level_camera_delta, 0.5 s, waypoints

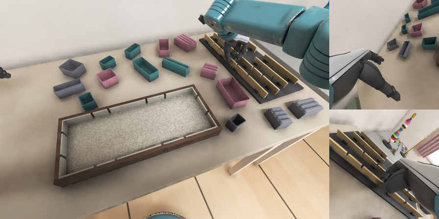R 259 363 512, 8 100 3, 93 -9 35, 0, tips 15 39 124, 21 53 125, 4 54 125. L -427 269 253, 0 100 0, 0 0 -100, 96, tips 15 12 123, 21 -106 124, 4 -106 125. Base. Head 0 54. Camera 394, 0 81 59, 100 0 0

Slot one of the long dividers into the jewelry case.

R485437489499485500501t502519493i499487495m501493497 L500500500 B500500500
